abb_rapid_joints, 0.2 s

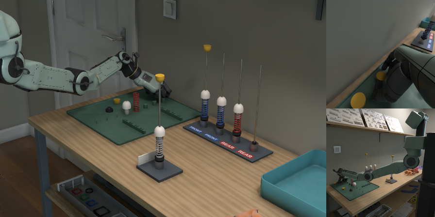R joints -31 58 36 -41 -71 108, 859 325 15, 44 23 -87, 49 -87 1, 23, tips 22 27 129, 22 86 130, 8 52 90, -13 48 79. Torso joints 504. Base. Camera -289 -1628 947, 47 79 -40, 86 -51 1
MoveAbsJ [-31.5,58.4,35.5,-41.3,-71.3,108.0], vmax, fine, tool0;
g_MoveTo 23.2;
Set_thumb [22.0,26.7,129.0];
Set_index [22.4,85.6,130.2];
Set_middle [7.8,52.4,89.8];
Set_ring [-13.1,48.4,79.5];
Set_torso [504.0];
Set_base [0.0,0.0,0.0];

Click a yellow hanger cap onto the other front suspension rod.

MoveAbsJ [-31.4,58.0,39.3,-40.2,-73.6,105.9], vmax, fine, tool0;
g_MoveTo 23.9;
Set_thumb [21.9,26.0,128.6];
Set_index [22.4,85.7,130.2];
Set_middle [7.2,52.4,89.8];
Set_ring [-13.1,48.4,79.6];
